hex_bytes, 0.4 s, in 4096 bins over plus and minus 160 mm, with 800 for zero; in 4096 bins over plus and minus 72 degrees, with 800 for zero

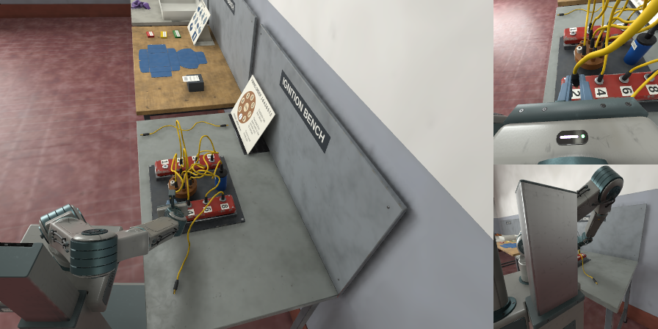R -224 1022 771, -23 54 81, 96 -1 28, 14. Base. Camera 1210, 6 71 71, 100 -9 0

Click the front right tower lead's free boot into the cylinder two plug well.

7337C8A9D7EE877808FED800800800
